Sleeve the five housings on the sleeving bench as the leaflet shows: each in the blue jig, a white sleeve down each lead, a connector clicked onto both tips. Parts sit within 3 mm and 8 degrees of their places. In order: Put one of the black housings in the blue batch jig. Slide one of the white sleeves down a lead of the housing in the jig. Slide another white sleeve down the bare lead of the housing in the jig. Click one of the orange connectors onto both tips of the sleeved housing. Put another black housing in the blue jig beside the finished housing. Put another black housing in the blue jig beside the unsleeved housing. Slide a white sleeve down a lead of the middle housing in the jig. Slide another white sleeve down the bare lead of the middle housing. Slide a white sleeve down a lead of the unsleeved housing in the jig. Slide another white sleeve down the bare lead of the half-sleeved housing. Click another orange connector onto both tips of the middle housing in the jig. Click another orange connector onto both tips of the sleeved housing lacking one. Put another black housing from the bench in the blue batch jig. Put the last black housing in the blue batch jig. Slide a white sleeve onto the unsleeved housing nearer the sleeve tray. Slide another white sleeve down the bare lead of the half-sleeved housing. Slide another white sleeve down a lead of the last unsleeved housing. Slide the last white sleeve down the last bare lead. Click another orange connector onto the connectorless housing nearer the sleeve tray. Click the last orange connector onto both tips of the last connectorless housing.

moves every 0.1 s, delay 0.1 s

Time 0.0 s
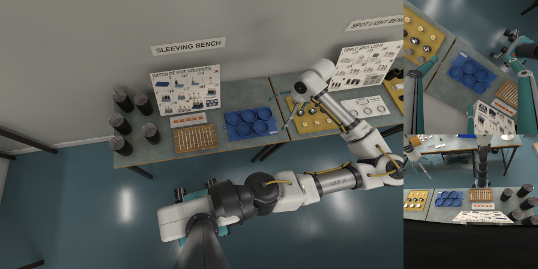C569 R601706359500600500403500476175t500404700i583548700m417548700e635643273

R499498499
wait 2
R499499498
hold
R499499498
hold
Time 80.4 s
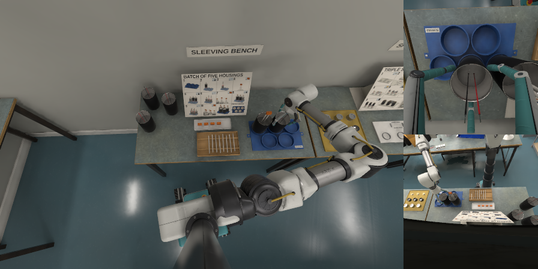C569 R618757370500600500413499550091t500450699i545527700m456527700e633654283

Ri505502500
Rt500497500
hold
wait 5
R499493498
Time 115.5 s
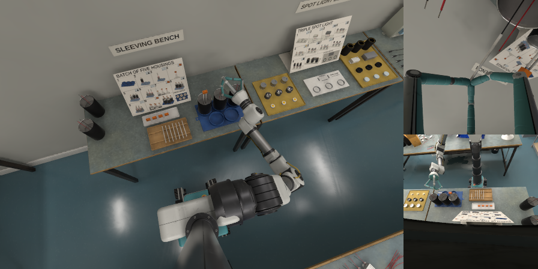C569 R525713419446496584416500445000t500493666i505504667m495504668e600724276

R499547497
R499538498
R499527498
R499514499t500501499i499498498m501498498
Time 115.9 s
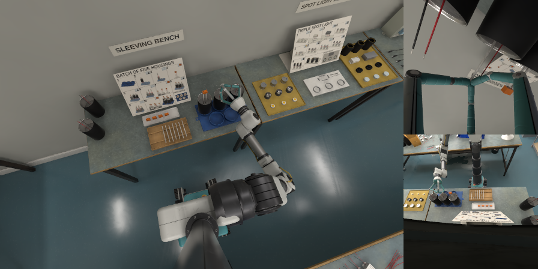C569 R525728419446496584416500446000t500493666i505504667m495504668e592731271

Rt500497500i503501499m497501499
Rt500495501i506502500m494503500
Rt500495501i506503501m494503500
Rt500497501i504502501
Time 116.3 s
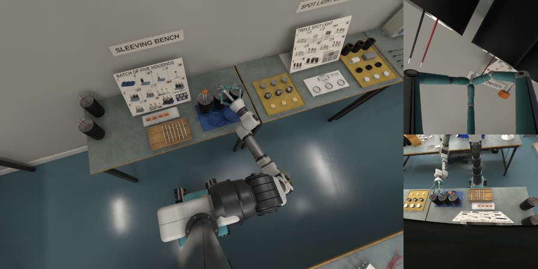C569 R525731419446496584416500446009t500489667i509505667m491506667e590732271

hold
hold
hold
hold
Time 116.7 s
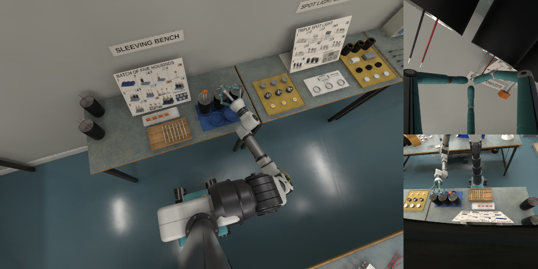C569 R525731419446496584416500446014t500487667i512507667m489507667e590732271

R500498497
R500497494t500499500i501501500m498500500
R494496488497500498500
R484494481493501496500t500499500
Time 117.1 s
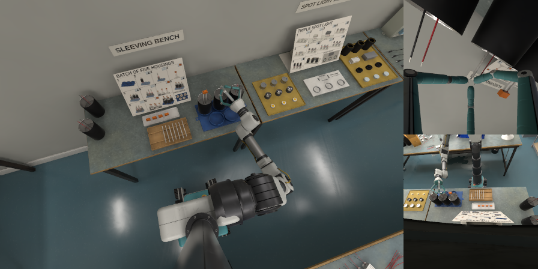C569 R525730418446497584416500446015t500486667i512507667m488507667e590732270

R467493475487503492500
R450494470482504489500e528476517
R436498467477505486500e523474538
R430506465473506484500e506480555
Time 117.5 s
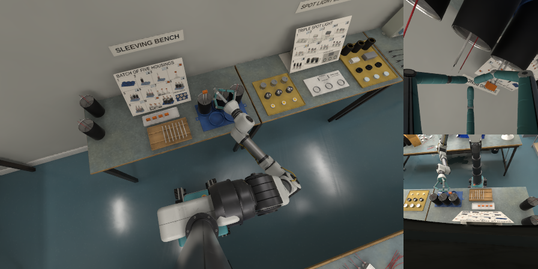C569 R514730410449514585414499448017t500485667i512508667m487507667e597728271

R429518465471506483500e481493562
R429527466470506483500
R429534468469505483500
R429536469469505484500
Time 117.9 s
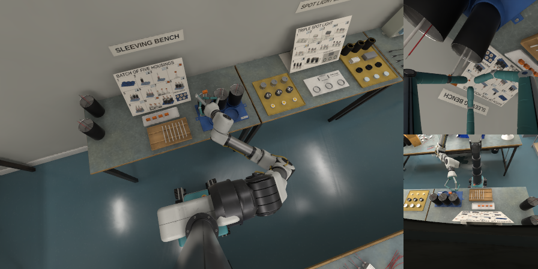C569 R491739399461549578411499455017t500485667i512508667m487507667e592725289

R429537470468505485500
R430538471468506485500
R430538472468506486500
R430539472468506486500
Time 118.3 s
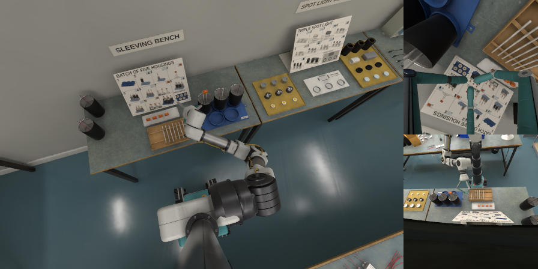C569 R468754388476579556408499461017t500485667i512508667m487507667e564730306

R429539472469505487500
R430539473469505488500
R435540475471505490500
R442540477474505491500
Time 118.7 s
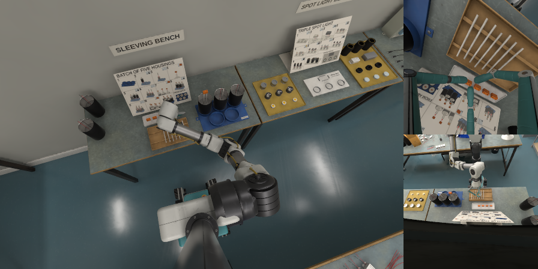C569 R446769377492597525405500468017t500485667i512508667m487507667e532726314

R456538482480504493500
R469534487486503496500
R484526492492502498500
R493518496
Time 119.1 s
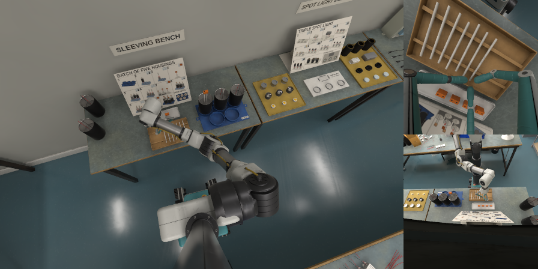C569 R433782370500600502404501472017t500485667i512508667m487507667e509717316

hold
hold
R500500499
hold
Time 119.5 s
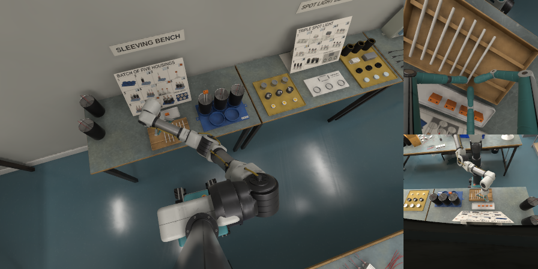C569 R432786370500600500404500472017t500485667i512508667m487507667e506716315

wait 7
R500500499
hold
hold
R500501499
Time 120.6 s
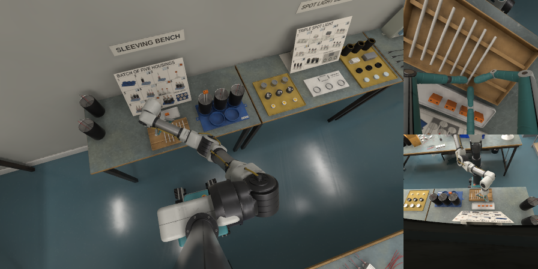C569 R432786370500600500404500473017t500485667i512508667m487507667e506717315

R500503499
R500505499
R499507499
R499507499
